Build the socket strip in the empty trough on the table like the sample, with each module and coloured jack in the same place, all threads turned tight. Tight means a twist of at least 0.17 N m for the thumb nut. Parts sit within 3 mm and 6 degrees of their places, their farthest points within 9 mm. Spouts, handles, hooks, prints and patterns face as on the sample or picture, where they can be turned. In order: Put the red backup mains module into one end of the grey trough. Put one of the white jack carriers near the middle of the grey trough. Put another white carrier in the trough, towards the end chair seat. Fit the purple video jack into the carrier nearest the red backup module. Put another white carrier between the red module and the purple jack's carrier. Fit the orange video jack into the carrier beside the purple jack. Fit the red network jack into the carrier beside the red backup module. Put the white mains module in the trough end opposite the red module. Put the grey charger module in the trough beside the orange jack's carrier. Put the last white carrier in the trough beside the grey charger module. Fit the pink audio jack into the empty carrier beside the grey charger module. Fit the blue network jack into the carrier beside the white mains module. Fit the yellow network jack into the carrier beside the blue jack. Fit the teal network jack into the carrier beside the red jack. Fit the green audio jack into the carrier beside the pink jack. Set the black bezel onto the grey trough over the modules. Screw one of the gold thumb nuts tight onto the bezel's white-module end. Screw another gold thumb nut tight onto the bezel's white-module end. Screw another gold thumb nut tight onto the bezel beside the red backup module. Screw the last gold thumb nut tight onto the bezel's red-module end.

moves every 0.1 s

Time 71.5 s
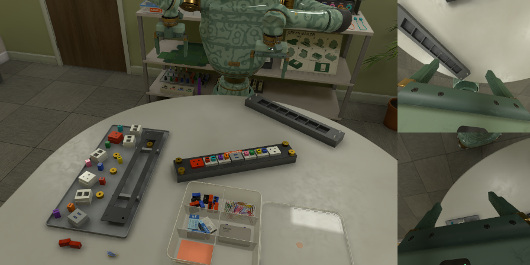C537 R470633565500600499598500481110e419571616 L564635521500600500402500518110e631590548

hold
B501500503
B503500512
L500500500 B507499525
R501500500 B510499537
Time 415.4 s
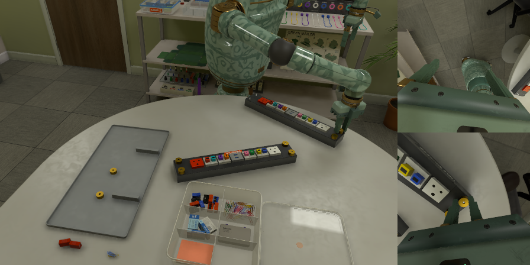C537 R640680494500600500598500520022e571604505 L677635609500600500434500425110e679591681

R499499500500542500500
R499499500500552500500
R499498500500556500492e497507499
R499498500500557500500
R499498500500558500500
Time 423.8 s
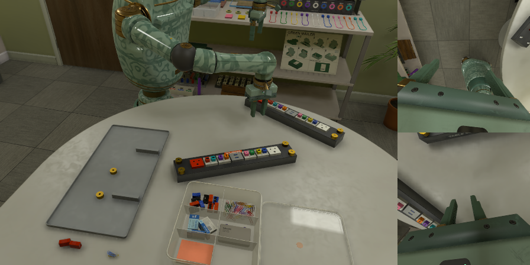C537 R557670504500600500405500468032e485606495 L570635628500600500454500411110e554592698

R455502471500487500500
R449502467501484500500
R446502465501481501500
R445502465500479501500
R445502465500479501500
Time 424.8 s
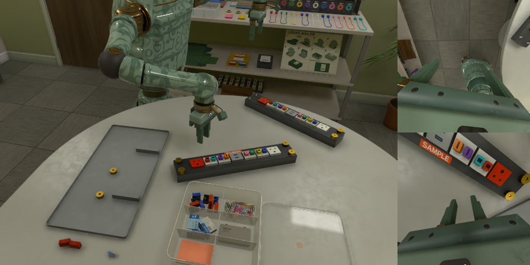C537 R501673467501600500448500414032e430601472 L570635628500600500454500411110e554592698

R446502466500479501500
R446502465500479500500
R446503465500479500500
R446503465500479501500
R446502465500479501500
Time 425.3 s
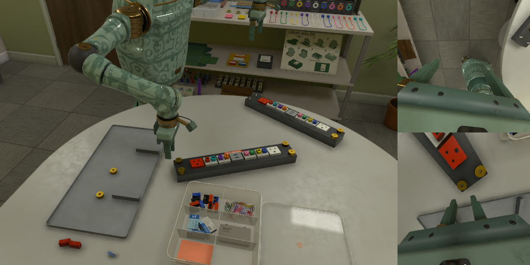C537 R472675448500600500485500401032e408599475 L570635628500600500454500411110e554592698

R446502464500479500500
R446502465500479500500
R446503465500479500500
R447502465500479500500
R446502465500481501500
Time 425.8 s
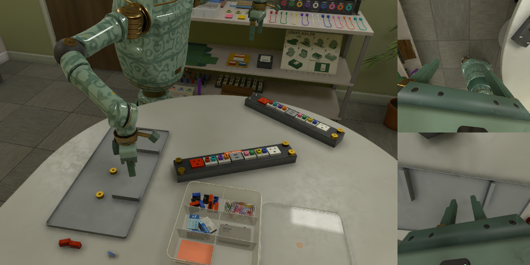C537 R443676429501600501524500403032e397597479 L570635628500600500454500411110e554592698

R447503466500484501500
R453507469499488500500
R462511475499492500500
R477515485
R490515493
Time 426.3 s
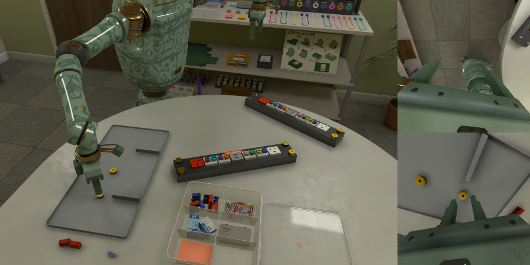C537 R421681414501600500541500409032e400599478 L570635628500600500454500411110e554592698

R498509498
R500503500
hold
hold
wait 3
R501500502
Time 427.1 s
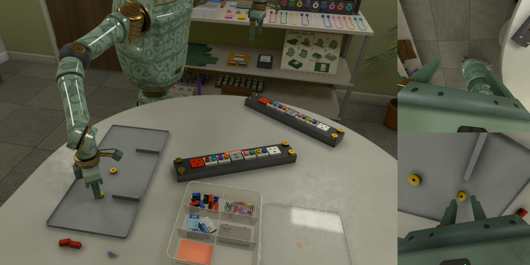C537 R421684414500600500541500409032e402600478 L570635628500600500454500411110e554591698

R502501504
R502501504500499500500
R502502504
R501509503
R500515501
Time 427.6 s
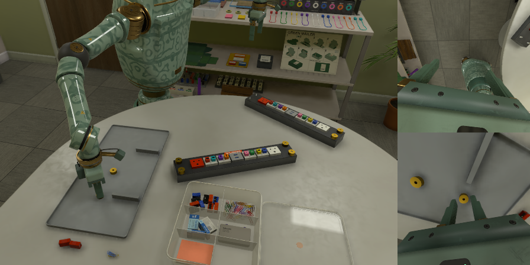C537 R422686415500600500542500409032e401600478 L570635628500600500454500411110e554591698

R500511500
hold
hold
R500499500500500500480
hold
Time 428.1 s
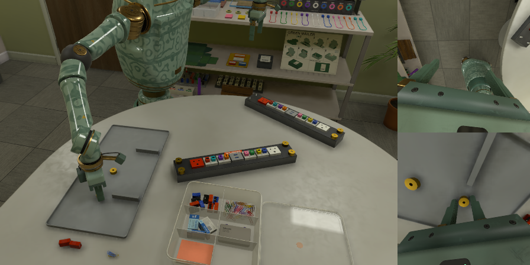C537 R422689415500600500542500409022e403601477 L570635628500600500454500411110e554591698

hold
hold
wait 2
R500489501
R501478502
R508465507500499500500
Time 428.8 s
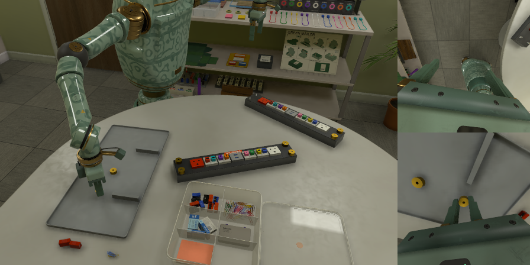C537 R422684416500600500542500409022e400599478 L570635628500600500454500411110e554592698

R519458515500497500500
R533467525500494500500
R543481534501492500500
R549492539501489500500
R550498541501487500500
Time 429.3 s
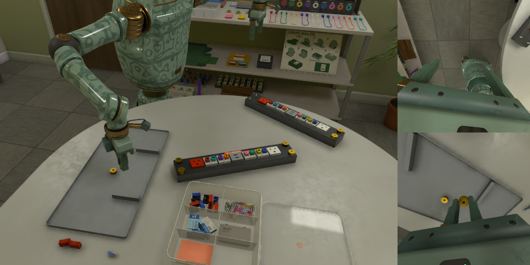C537 R443670432499600500555500417022e393595481 L570635628500600500454500411110e554591698

R550500542501486499500
R549500543501485499500
R549500543501484500500
R547500543501485500500
R548500543500485499500
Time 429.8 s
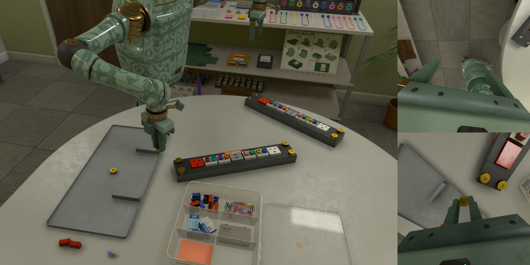C537 R469670455500600500576500435022e401597478 L570635628500600500454500411110e554591698

R547500543500485499500
R546499544501485500500e536506489
R546499544501485500500e540505490
R546499544500485499500
R545500545500484499500
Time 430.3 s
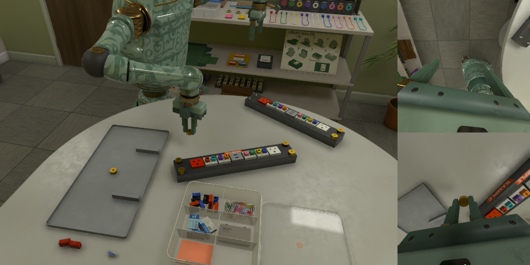C537 R494670479500600500591500459022e421601473 L570635628500600500454500411110e554592698

R544499545500485500500
R544499545500485500500
R543500546501485499500
R543500546501485499500
R542499546500485499500
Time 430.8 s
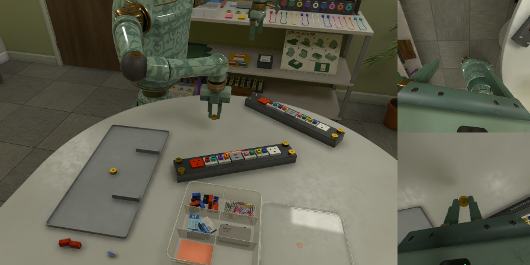C537 R518670503500600500599500486022e449605474 L570635628500600500454500411110e554592698

R542499547500485500500
R542499548500485500500
R542499548500485499500
R541500548500485499500
R540500548501485499500
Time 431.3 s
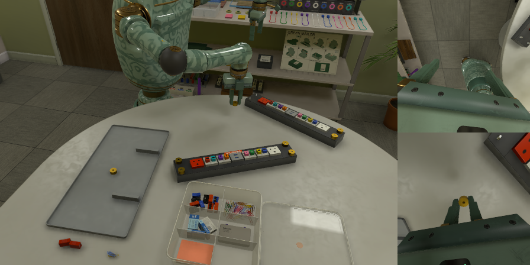C537 R540670529499600500599501515022e478606488 L570635628500600500454500411110e554592698

R540499549501485499500
R540499549500486499500
R539499549500488499500
R539500549500490499500
R534502544500493499500
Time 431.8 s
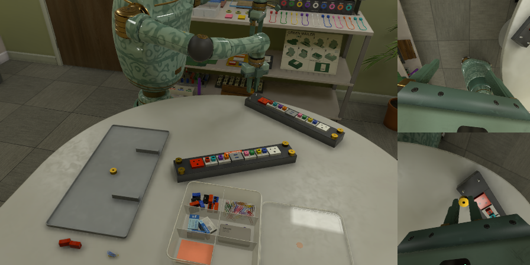C537 R561670556499600500593501537022e500605514 L570635628500600500454500411110e554592698

R528505536500496499500
R518509523
R509512511
R503508502
hold
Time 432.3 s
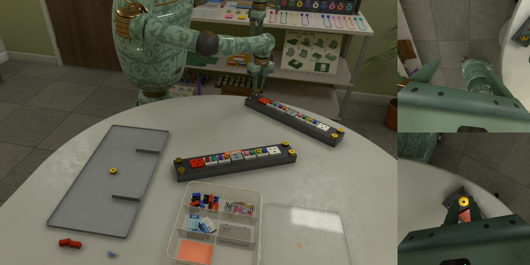C537 R568675565500600500592500539022e506608530 L570635628500600500454500411110e554592698

hold
hold
hold
hold
R499500499
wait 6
R499501500
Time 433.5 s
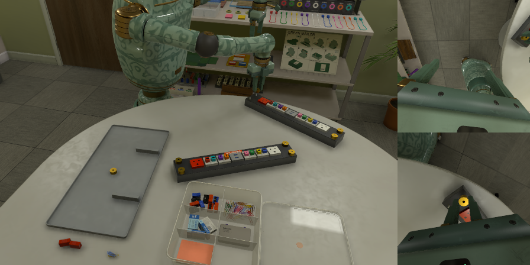C537 R568675565500600500592500539022e506608529 L570635628500600500454500411110e554592698

R499503499
R499505499
R498505499e498507499
R498504499
R499503499
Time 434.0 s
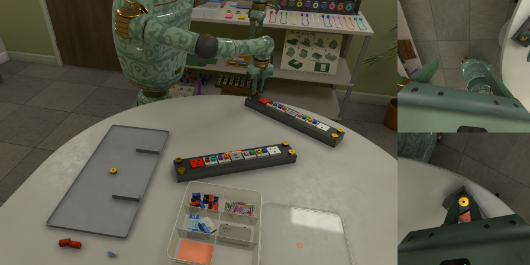C537 R567677564500600500592500539022e505610529 L570635628500600500454500411110e554592698

R500502500
R500503499
R500504498
R500505498
R500505498
